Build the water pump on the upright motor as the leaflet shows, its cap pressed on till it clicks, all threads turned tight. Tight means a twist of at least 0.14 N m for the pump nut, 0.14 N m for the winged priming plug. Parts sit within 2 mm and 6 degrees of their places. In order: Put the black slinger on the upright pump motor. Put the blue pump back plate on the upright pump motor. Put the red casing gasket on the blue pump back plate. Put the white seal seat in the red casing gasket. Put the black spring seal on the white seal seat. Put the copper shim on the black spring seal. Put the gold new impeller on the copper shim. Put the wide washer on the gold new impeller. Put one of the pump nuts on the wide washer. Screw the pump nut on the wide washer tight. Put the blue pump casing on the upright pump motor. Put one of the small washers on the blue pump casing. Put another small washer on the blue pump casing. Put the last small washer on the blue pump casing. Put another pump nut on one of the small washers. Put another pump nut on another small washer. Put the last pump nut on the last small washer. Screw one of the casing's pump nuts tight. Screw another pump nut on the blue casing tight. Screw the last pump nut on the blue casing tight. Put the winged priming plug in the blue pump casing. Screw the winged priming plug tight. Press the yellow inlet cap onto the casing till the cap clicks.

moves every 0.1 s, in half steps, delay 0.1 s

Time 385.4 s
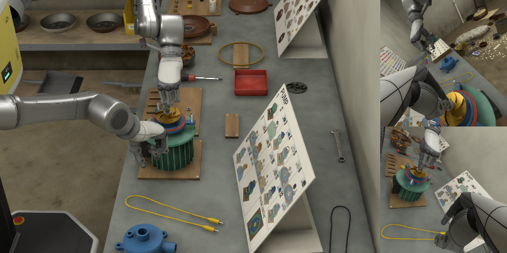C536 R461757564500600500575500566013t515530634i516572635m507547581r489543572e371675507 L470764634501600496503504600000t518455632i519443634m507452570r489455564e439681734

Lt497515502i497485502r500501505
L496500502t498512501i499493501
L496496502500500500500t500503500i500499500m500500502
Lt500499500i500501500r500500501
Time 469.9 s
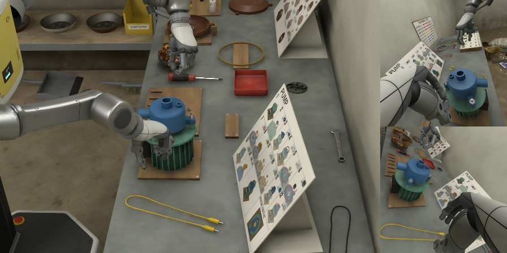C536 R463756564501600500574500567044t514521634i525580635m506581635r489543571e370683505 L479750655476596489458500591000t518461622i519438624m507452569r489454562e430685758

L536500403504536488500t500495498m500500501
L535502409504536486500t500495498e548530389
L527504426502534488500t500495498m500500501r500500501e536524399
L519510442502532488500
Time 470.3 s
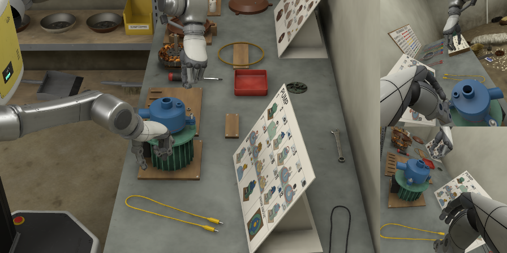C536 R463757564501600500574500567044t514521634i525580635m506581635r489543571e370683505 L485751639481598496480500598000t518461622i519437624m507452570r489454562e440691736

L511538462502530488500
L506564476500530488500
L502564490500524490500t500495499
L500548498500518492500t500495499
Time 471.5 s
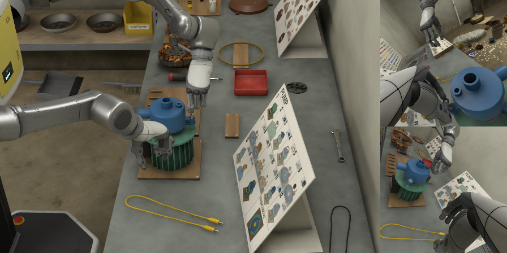C536 R463757564501600500574500567044t514521634i525580635m506581635r489543571e370683505 L488765632490599501505500600000t518461623i519438624m507453573r489455565e443703725

L498496504
hold
hold
hold
L498512504492500502500
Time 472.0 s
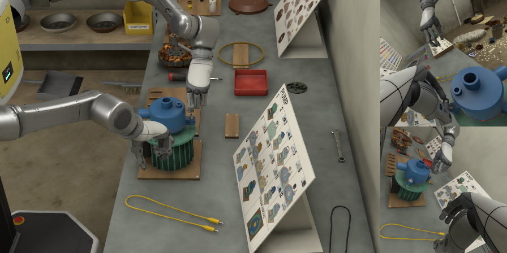C536 R463757564501600500574500567044t514521634i525580635m506581635r489543571e370683505 L488765632490599501505500600000t518461623i519438624m507453573r489455565e443703725

L498526506486500502500e498530508
L500530508488498502500e498530506
L500522506
L498518502
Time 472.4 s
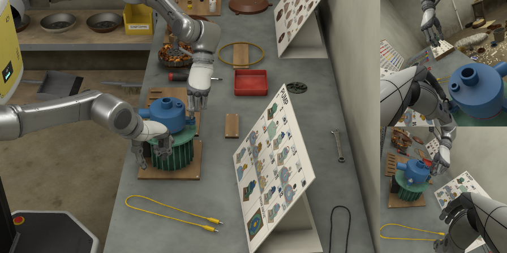C536 R463757564501600500574500567044t514521634i525580635m506581635r489543571e371683505 L488771633488599494505507600000t518461623i519438624m507453573r489455565e443708727

L496514500t499497499i500502499
L496514502t500498500i500500501
Lt500499500i500499502
L498512504t500500499i500498502
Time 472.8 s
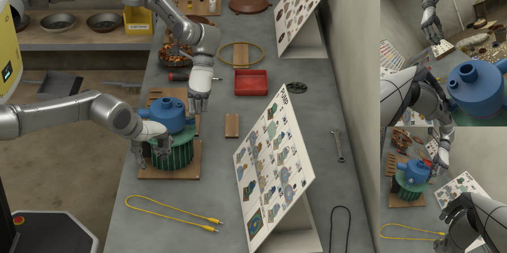C536 R463756564501600500574500567044t514521634i525580635m506581635r489543571e371683505 L488771633488599493504507600001t517462623i519438623m507453573r489455565e443709727

Li500498500
Lt500502500
Lt499504500i499497499
Lt499506500i499494500m500500503r500501502
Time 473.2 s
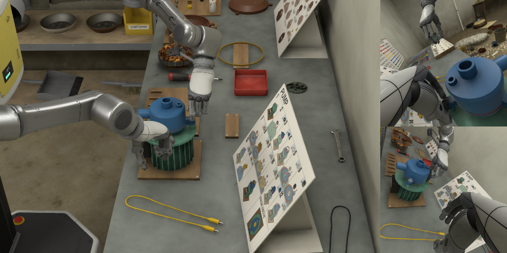C536 R463757564501600500574500567044t514521634i525580635m506581635r489543571e370683505 L488773633488599494505507600002t517463622i519436624m507453573r489455565e443709727

Lm500500505r500501504
Lm500500505r500501505
Lm500500504r500500504
hold
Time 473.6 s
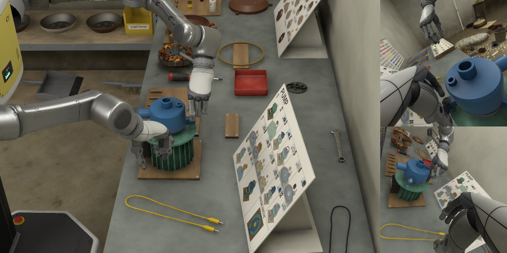C536 R463757564501600500574500567044t514521634i525580635m506581635r489543571e371683505 L488773633488599494505507600010t517468622i518430624m507453579r489457570e443709727

hold
Lr500500501
hold
L496498500504496500500
L494498498508492500500
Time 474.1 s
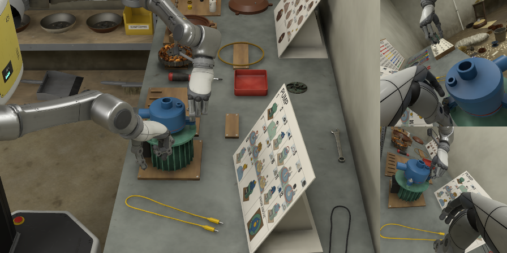C536 R463757564501600500574500567044t514521634i525580635m506581635r489543571e370683505 L488773633488599494504507600011t517468622i518430624m507453580r489456571e443709727

L492498498512490500500
L492498500512490500500
hold
L498498502
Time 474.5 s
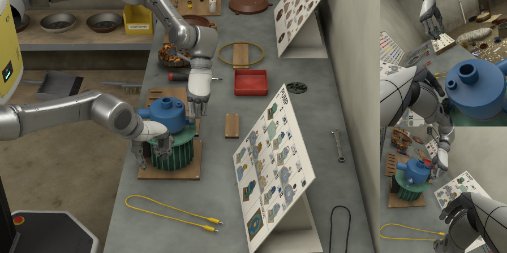C536 R463757564501600500574500567044t514521634i525580635m506581635r489543571e370683505 L487773632488599501498499600011t517468622i518430624m507453580r489456571e443705726

hold
Lt500497500i500504500
Lt501495500i500505500
Li501505500
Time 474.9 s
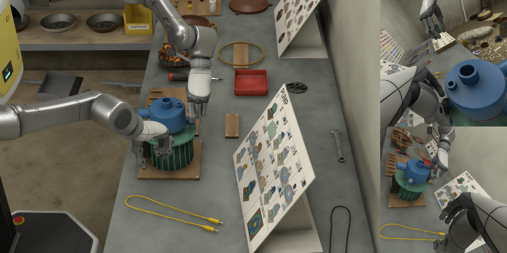C536 R463757564501600500574500567044t514521634i525580635m506581635r489543571e371683505 L487773632488599501497499600007t517466622i518433624m507453580r489456571e443705726

Lt501495500i501505500
Lt501495500i501505500
Lt501495500i500505500
Lt501495500i500505500
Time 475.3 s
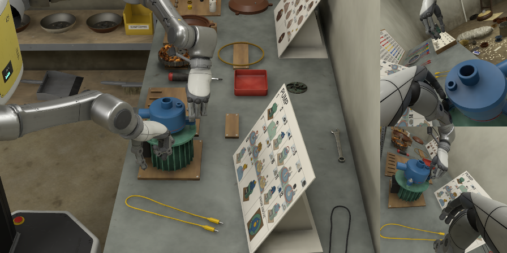C536 R463757564501600500574500567044t514521634i525580635m506581635r489543571e370683505 L487773632488599501498499600000t518461622i519438624m507453580r489456571e443705726

Lt500501500i500505500
Lt500498499i500502498
Lt500496498i500503497m500500498r500500497
Lt501494499i501503498m500500497
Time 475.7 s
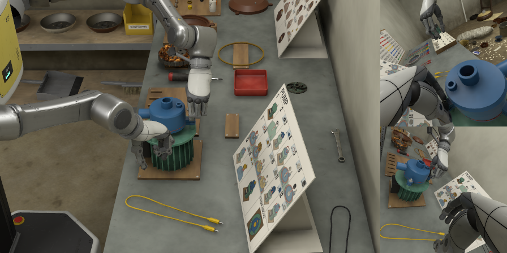C536 R463757564501600500574500567044t514521634i525580635m506581635r489543571e370683505 L487773632488599501498499600000t518461623i519440624m507453580r489456571e443705725

Lt501495499m500500496r500500497
Lr500500497
Lm500500497r500499497
hold
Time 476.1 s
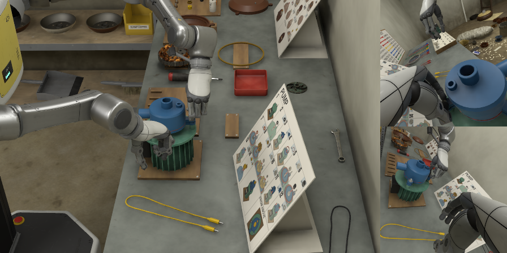C536 R463757564501600500574500567044t514521634i525580635m506581635r489543571e371683505 L487773633488599501497499600000t518460623i520440624m507453575r489456566e443705726

hold
L498496500
L498494500
hold
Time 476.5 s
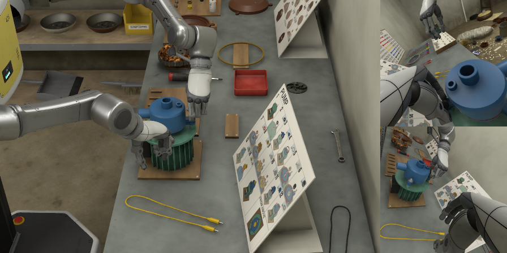C536 R463757564501600500574500567044t514521634i525580635m506581635r489543571e370683505 L487773632488599501498499600000t518461623i520440624m507453574r489455566e443705725

L498492502
L498490502
hold
L498494502
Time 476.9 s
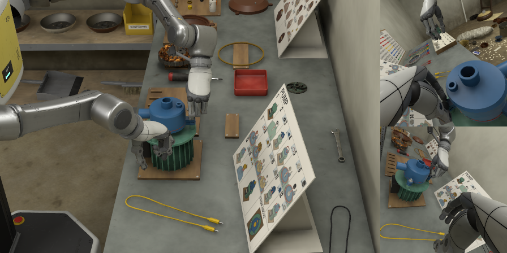C536 R463756564501600500574500567044t514521634i525580635m506581635r489543571e370683505 L487771632488599501498499600000t518459622i520442623m507453574r489455566e443704726

hold
L498498502t501496499
hold
Lt500497499i500501500
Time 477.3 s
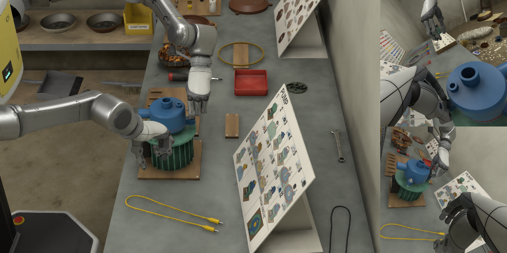C536 R463756564501600500574500567044t514521634i525580635m506581635r489543571e370683505 L488771632488599501498499600000t518459623i520442624m507453574r489455566e443704726

Lt500499500
Lt500501500i500500499
Li500499500
Lt500502500i500498500
Lt500502500
Lt499504500i499496500
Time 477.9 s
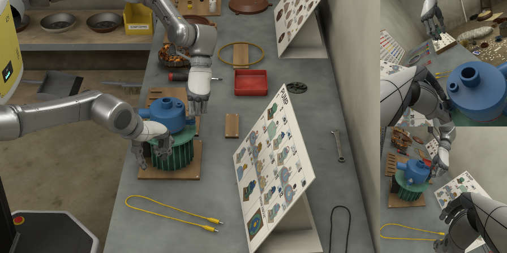C536 R463757564501600500574500567044t514521634i525580635m506581635r489543571e370683505 L488771632488599501498499600000t518461623i520440623m507453574r489455566e443704726

Lt499506500i499493500m500500503r500501502
Lt499508499i499490500m500500504r500501504
Li499492500m500501504r500501504
Lm499500503r500500503
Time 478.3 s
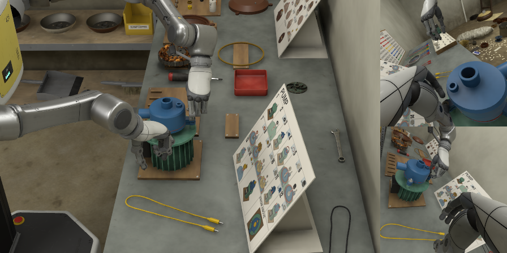C536 R463757564501600500574500567044t514521634i525580635m506581635r489543571e370683505 L488771632488599501498499600011t517469622i518430623m507454578r489457569e443704726

Lt500501500r500500502
Lm500499502
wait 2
L498494498
L498490494
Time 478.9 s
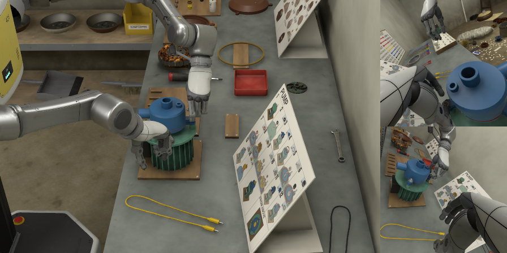C536 R463757564501600500574500567044t514521634i525580635m506581635r489543571e370683505 L488771632488599501498499600012t516469622i518429623m507453580r489456571e443704725

L498490492
L496494490
L496498492
L496498492
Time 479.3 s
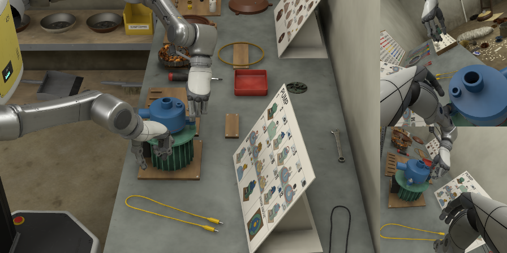C536 R463757564501600500574500567044t514521634i525580635m506581635r489543571e370683505 L487770630488599501498499600012t516469622i518429623m507453580r489456571e443704723

L498498494
L498498496
L496498498
L496498496
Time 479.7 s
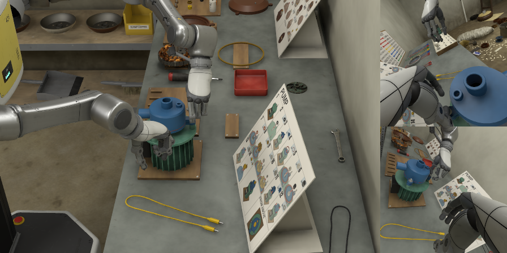C536 R463757564501600500574500567044t514521634i525580635m506581635r489543571e370683505 L487770628488599501497499600012t516469622i518429623m507453580r489456571e443704722

L496498496
L498498496
L498498496
L498498496
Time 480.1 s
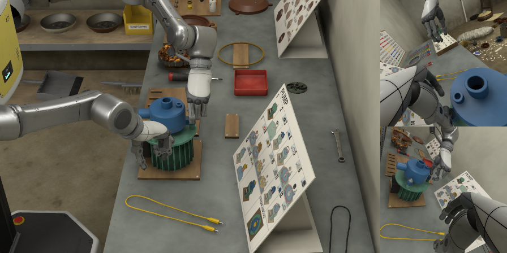C536 R463757564501600500574500567044t514521634i525580635m506581635r489543571e370683505 L487770627488599501498499600012t516469622i518429623m507453580r489456571e444704721

hold
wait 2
L496500502
L496500500
L498500498
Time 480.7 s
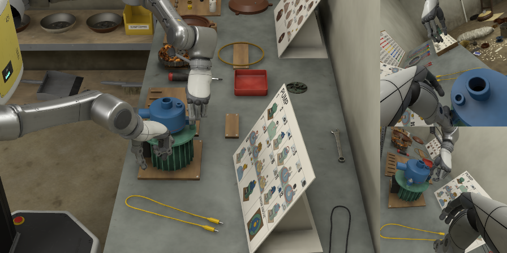C536 R463757564501600500574500567044t514521634i525580635m506581635r489543571e371683505 L487770626488599501498499600012t516469622i518429623m507453580r489456571e444704721

L498500498
L496500498
Re504502502 Le502496488
L498494500
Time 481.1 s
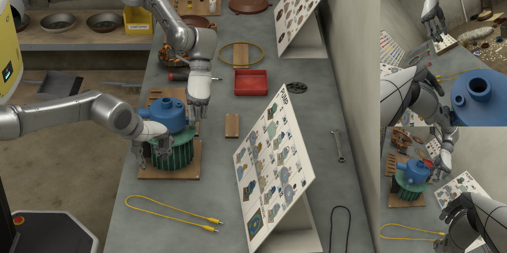C536 R463757564501600500574500567044t514521634i525580635m506581635r489543571e370683505 L487771626488599501498499600012t516469622i518429623m507453580r489456571e444704720

L498488500
L498484500
L498486502
L498490502
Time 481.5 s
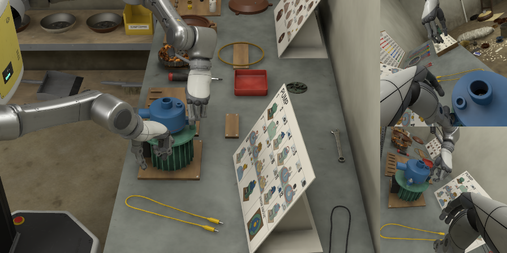C536 R463756564501600500574500567044t514521634i525580635m506581635r489543571e370683505 L487769625488599501498499600012t516469622i518429623m507453580r489456571e444702719

hold
hold
hold
L496482502
L496464502
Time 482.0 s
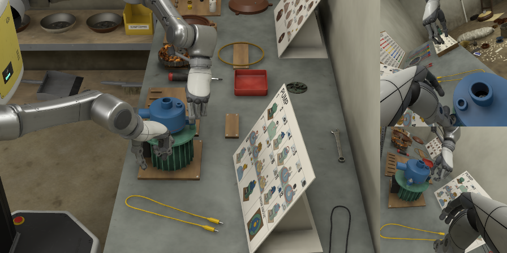C536 R463757564501600500574500567044t514521634i525580635m506581635r489543571e370683505 L487767625488599501498499600012t516469622i518429623m507453580r489456571e444702720

L498444504
L498434504t500499500i500501500
L496432510500498500500
L494440524502492498500t500497499i500503499m500500497r500500497e492460524
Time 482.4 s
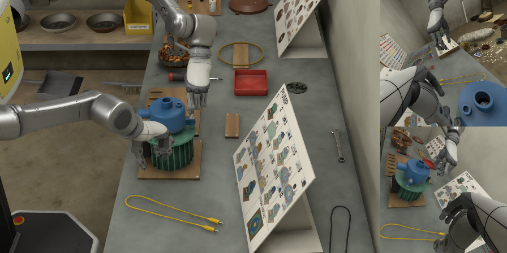C536 R463757564501600500574500567044t514521634i525580635m506581635r489543571e370683505 L487757625488599501497499600012t516469622i518429623m507453580r489456571e443696721

L491462554500476498500t500500501i499500500m499500500r500500501e487456560
L485484582500462498500t500497500i500503500m500500499r500500499e475454592
L482494602500454498500t500500501i500500501m500500502r500500502
L482494608500452496500m500500501
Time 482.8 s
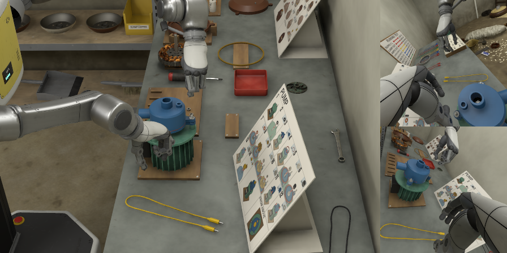C536 R463757564501600500574500567044t514521634i525580635m506581635r489543571e370683505 L486750638490600500477498597009t517467622i518431623m507453579r489456570e438685740

L482500608500452496500t500501500
L482510606502452498500
L483528592502450498500
L485548576502450498500
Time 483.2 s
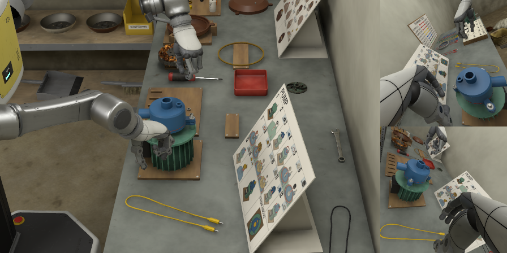C536 R463756564501600500574500567044t514521634i525580635m506581635r489543571e370683505 L482752662494600497441499580009t517468622i518431624m507453580r489456571e428680759

L487570558502450498500
L491586546502448496500
L493596538502448496500
L493600536502450496500
